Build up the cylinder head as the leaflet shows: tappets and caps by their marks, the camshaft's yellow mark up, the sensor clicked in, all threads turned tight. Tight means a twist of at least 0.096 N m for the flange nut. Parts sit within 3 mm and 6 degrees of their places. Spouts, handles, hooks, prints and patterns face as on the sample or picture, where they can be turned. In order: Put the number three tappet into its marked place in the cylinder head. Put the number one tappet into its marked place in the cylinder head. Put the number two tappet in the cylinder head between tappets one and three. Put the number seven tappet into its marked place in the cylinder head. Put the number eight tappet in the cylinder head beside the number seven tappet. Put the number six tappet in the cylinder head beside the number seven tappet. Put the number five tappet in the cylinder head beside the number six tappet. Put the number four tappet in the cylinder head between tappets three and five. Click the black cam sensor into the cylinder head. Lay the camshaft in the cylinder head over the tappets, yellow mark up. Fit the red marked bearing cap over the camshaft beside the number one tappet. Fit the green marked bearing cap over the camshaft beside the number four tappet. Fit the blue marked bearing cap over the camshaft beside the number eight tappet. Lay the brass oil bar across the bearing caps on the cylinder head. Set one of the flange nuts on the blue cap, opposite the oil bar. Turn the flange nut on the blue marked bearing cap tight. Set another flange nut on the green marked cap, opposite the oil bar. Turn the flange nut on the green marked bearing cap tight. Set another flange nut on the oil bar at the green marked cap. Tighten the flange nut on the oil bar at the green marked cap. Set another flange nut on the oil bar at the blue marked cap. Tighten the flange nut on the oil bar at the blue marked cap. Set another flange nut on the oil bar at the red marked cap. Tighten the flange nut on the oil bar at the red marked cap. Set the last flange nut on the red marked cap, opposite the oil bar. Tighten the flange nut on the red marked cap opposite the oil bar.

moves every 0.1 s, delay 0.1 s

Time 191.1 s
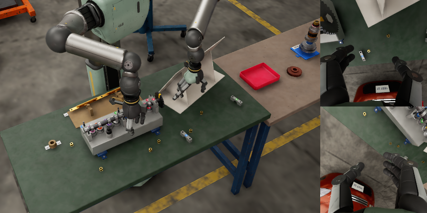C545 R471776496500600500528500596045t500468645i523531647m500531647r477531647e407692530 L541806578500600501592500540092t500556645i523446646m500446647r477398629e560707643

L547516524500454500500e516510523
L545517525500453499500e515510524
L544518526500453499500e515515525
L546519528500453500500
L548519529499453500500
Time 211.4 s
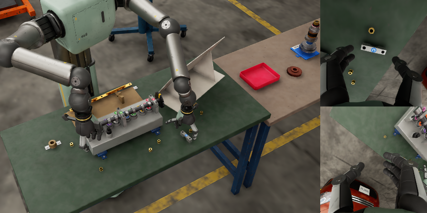C545 R429776475500600500528500596045t500468645i523531647m500531647r477531647e363692509 L529842545500600500574500433092t500556645i523446646m500446646r477398629e509734610

L497508502500499500500
L496517503500498500500
L496520503
L498517502e486523494
L498510502e488518495
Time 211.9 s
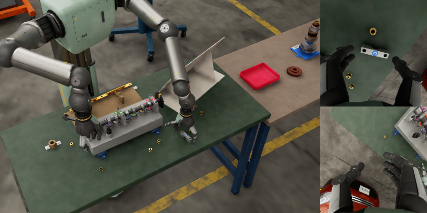C545 R429776475500600500528500596045t500468645i523531647m500531647r477531647e363692509 L529849546500600500575500434092t500556645i523446646m500446646r477398629e506739609

hold
hold
hold
Lt500497500i500504500m500504500
Lt500493500i500507500m500507500
Lt500490500i500510500m500510500
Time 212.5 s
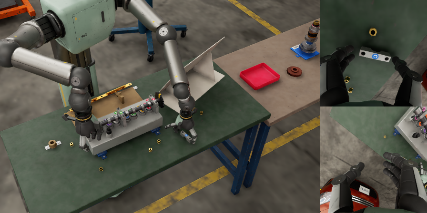C545 R429776475500600500528500596045t500468645i523531647m500531647r477531647e363691509 L528851546500600500575500434091t500555645i523446646m500446646r477398629e505742608

Lt500490500i500511500m500511500
Lt500492500i500512500m500512500
Lt500494500i500512500m500512500
Lt500494500i500511500m500511500
Lt500506500i500499500m500505500
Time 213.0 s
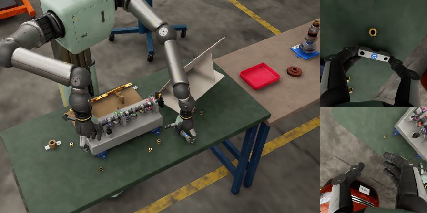C545 R429776475500600500528500596045t500468645i523531647m500531647r477531647e363691509 L529851546500600500575500434065t500545645i523461647m500462646r477398629e505742608

Lt500501500i500501500m500500501
Lt500496500i500503500m500501500r500501501
Lt500491499i500507499m500504499r500505504
Lt500490499i500508499m500506499r500506505
Lr500506505
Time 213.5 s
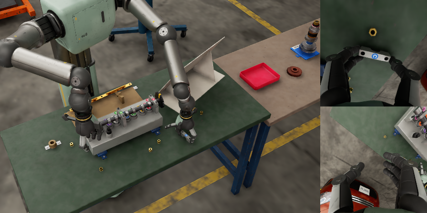C545 R429776475500600500528500596045t500468645i523531647m500531647r477531647e363691509 L529851546500600500575500434060t500545645i523462647m500468647r477399630e505742608

Lt500490499i500511498m500505499r500506505
Lr500507505
Li500512498r500507505
Lm500501500r500507504
L497494502r500507504
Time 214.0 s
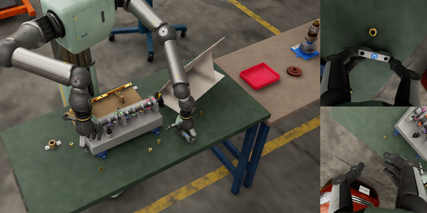C545 R429776475500600500528500596045t500468645i523531647m500531647r477531647e363691509 L529851546500600500575500434052t500543645i523462647m500473645r477409638e505742608

L496485502r500507504
L492476499500499500500r500507504
L485468496500496500500r500507503
L476462492500491500500
L468456487500485500500
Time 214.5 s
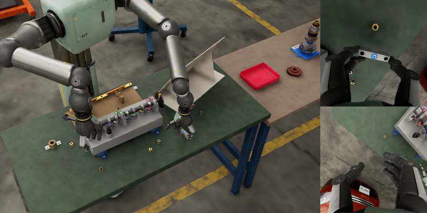C545 R429776475500600500528500596045t500468645i523531647m500531647r477531647e363691509 L525842544500600500577500436053t500543645i523462647m500473646r477419644e509735610

L462453484500481501500
L460454483501479501500
L461456483501480500500e481475481
L463458484500483500500e477470483
L470464487500488500500e478473485
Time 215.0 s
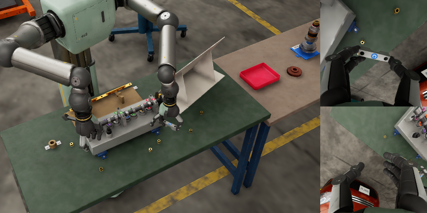C545 R429776475500600500528500596045t500468645i523531647m500531647r477531647e363691509 L507818535500600500594500465052t500543645i523462647m500473646r477422644e505722606

L479475492500494501500e483483489
L488485496500498501500e487489492
hold
L498499501
hold
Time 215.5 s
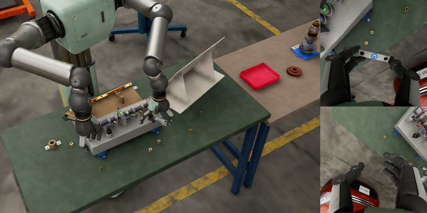C545 R429776475500600500528500596045t500468645i523531647m500531647r477531647e363692509 L497806531500600500597500477052t500543645i523462647m500473646r477422644e499712603

hold
hold
hold
L500500501
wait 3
B498498500
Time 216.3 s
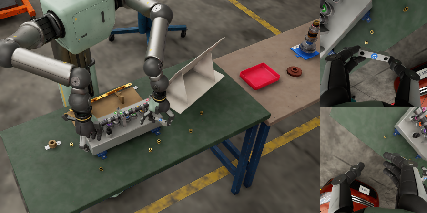C545 R429776475500600500528500596045t500468645i523531647m500531647r477531647e363692509 L497806531500600500597500477052t500543645i523462647m500473646r477422644e499712603

B492493500
B483486500
B474479500
B467472499
B460467499
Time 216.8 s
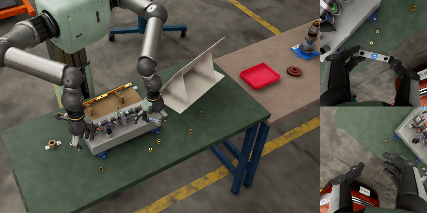C545 R419776476499600500528500596045t500468645i523531647m500531647r477531647e354692510 L487807532499600500597501476052t500543645i523462647m500473646r477422644e491712604

B455462500
B453461499
B451459499
L498501502 B451459500
B452460500
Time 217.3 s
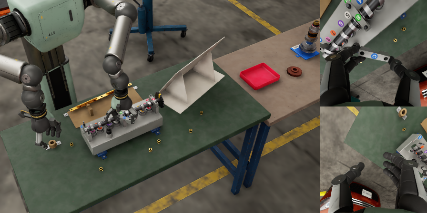C545 R384776479500600500528500596045t500468645i523531647m500531647r477531647e320692513 L453806534500600500597500476052t500543645i523462647m500473646r477422644e458711606

B455463499
B459467499
B466472500
B474477500
L502503496 B481484499
